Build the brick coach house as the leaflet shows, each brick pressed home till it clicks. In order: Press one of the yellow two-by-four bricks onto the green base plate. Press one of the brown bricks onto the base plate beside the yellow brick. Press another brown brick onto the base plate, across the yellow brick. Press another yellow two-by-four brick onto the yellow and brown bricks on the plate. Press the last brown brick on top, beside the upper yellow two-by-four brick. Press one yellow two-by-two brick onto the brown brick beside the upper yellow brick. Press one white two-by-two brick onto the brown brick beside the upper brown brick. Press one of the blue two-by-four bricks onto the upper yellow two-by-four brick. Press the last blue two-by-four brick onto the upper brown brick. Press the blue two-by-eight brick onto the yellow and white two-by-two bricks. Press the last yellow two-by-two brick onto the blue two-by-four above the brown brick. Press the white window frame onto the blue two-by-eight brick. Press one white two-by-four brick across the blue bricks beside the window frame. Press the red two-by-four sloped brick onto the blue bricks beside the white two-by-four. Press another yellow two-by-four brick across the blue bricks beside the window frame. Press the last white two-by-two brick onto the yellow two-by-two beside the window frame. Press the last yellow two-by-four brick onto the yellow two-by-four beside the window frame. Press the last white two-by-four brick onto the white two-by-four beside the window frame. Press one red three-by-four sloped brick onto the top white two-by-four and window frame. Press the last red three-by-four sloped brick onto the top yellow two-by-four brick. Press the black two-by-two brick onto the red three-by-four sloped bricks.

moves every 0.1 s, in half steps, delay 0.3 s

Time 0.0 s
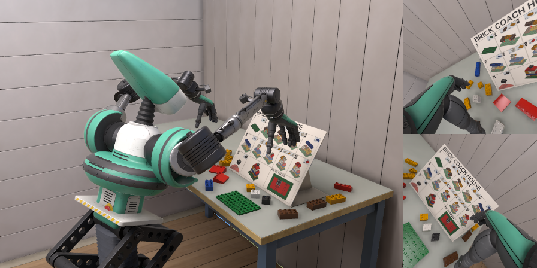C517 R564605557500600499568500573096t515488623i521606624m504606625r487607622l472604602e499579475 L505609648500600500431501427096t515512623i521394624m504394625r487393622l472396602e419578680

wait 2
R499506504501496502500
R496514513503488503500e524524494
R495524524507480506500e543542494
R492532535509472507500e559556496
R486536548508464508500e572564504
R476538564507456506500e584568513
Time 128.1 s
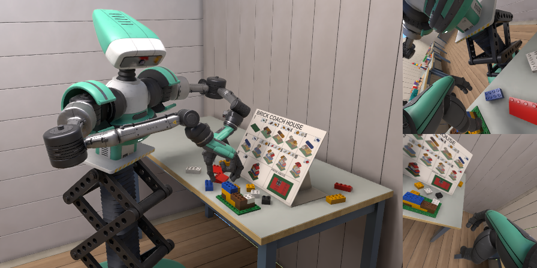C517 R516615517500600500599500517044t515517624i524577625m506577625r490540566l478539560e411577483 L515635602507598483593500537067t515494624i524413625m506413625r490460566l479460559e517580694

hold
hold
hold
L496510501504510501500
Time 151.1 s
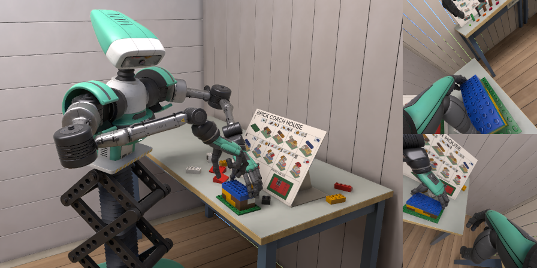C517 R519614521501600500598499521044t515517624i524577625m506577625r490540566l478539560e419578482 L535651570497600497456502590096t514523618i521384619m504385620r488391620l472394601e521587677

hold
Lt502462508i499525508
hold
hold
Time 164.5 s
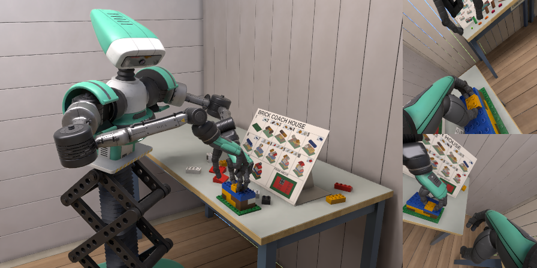C517 R519614521501600500598499521044t515517624i524577625m506577625r490540566l478539560e418577482 L530644562500600497453502588026t515473624i524433625m506433624r490457556l478458551e520597671

Le455576483
Le450574478
Le452564478
hold
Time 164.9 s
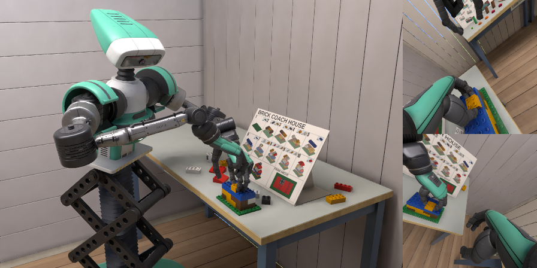C517 R519614521501600500598499521044t515517624i524577625m506577625r490540566l478539560e418577482 L530644562500600497452502588026t515473624i524433625m506433624r490457556l478458551e513611669

hold
L499520502
hold
hold
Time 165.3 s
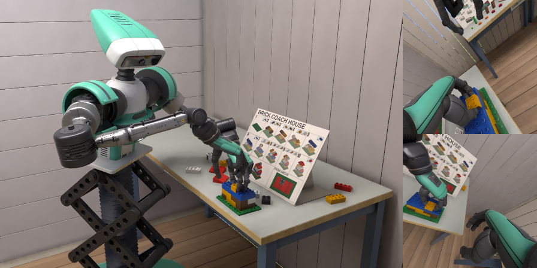C517 R519614521501600500598499521044t515517624i524577625m506577625r490540566l478539560e418577482 L530644562500600497452502588026t515473624i524433625m506433624r490457556l478458551e506622666

L499510502t502482495i499509498m500508498
L499502502t500501500i500501500m500501500
L499500502i500499500m500499500
L499494502t500501500i500498500m500499500
L499470502t500501500i500498500m500498500
L499442504500502500500t500502500i500498500m500498500
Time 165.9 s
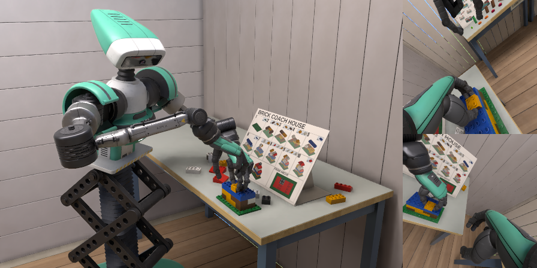C517 R519615521500600500598500521044t515517624i524577625m506577625r490540566l478539560e418577482 L530644563500600498452502588028t515475624i524433626m506432625r490457556l478458551e506622665

L500416515t500508500i500493500m500491500r500502504l501502502
L500406531t500513500i500488500m500486500l500501503
L501408563500502500500t500516500i500484500m500483501r500502507l501502505
L502422590500504500500m500489500l500500504
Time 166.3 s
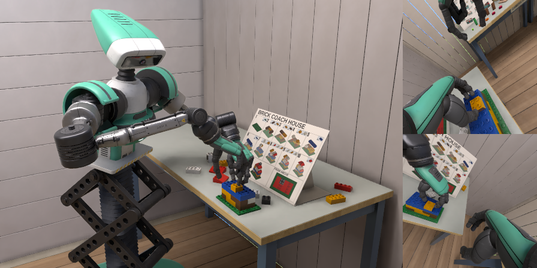C517 R519614521500600500598500521044t515517624i524577625m506577625r490540566l478539560e418577482 L530637563500600498453501588033t515477624i524430626m506429625r490457556l478458551e507620664

L499444612502508501500m500496500l500500502
L495466621502514501500t500502500r500500502l500500502
L487490625502518501500r500500502
L484506622502520501500e437470628
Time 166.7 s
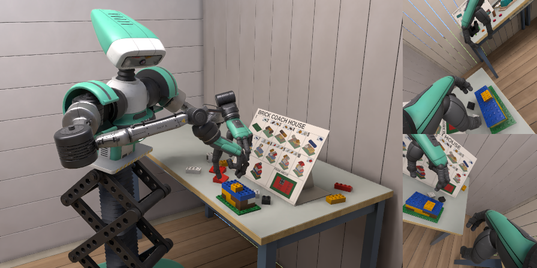C517 R519614521500600500598499521044t515517624i524577625m506577625r490540566l478539560e418577482 L530620577500600498454502589065t515493625i524413626m506412625r490459563l478460556e510615671

L483518612502520501500r500500502l500500501e429464619
L485524598501520502500e427446610
L484526587501520502500e426446593
L483526582502518501500l501501501e422494557
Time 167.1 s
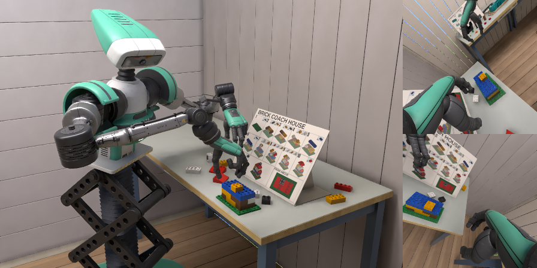C517 R519614521500600500598499521044t515517624i524577625m506577625r490540566l478539560e418577482 L528618603501600499466502594067t515494625i524413626m506413625r490459565l478460558e499607700

L482528580502518501500e414548524
L482534586502518501500e406568509
L480536600502520501500
L477544612502518501500
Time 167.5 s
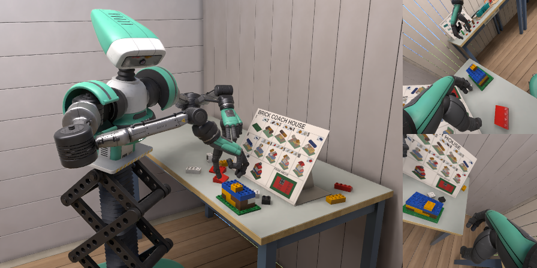C517 R519615521500600500598500521044t515517624i524577625m506577625r490540566l478539560e418577482 L525623618500600499477501597067t515494625i524413626m506413625r490459566l479461559e487602712

L475546618502514501500e386536499
L471548617502508501500e386520499
L469550616502502501500e390512492
L468550612502492501500
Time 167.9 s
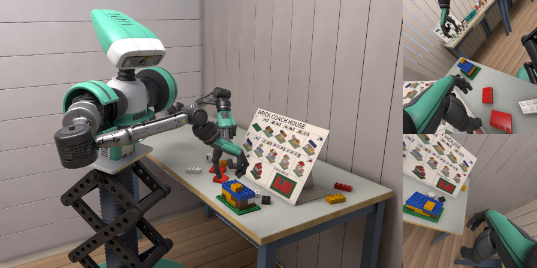C517 R519615521500600500598500521044t515517624i524577625m506577625r490540566l478539560e418577482 L521631639501600499489501599067t515494625i524413626m506413625r490460566l479461559e467614713

L469548603501480502500
L468546591501472502500
L473542573502472501500
L478536554502478501500
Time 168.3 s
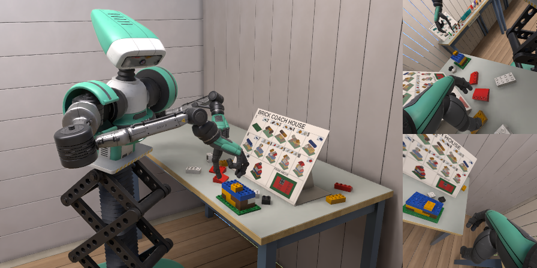C517 R519614521500600500598499521044t515517624i524577625m506577625r490540566l478539560e418577482 L516640661501600499487501599067t515494625i524413626m506413625r490460566l479461559e444618711

L486526534502486501500
L493516517
L498508506
hold
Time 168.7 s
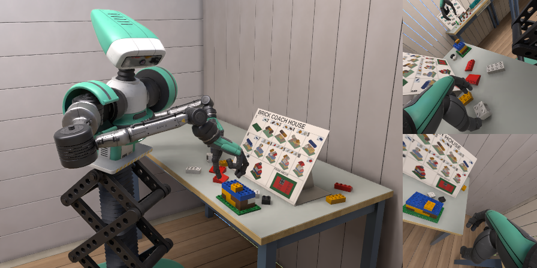C517 R519614521500600500598500521044t515517624i524577625m506577625r490540566l478539560e418577482 L510648675500600500471500596067t515494625i524413626m506413625r490460566l479461559e428619705

hold
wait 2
L502516501500498500500t500496500i499503500m500504500
L502534501t500491500i499508500m500510500
L501544502499498502500t500489500i500510500m500512500
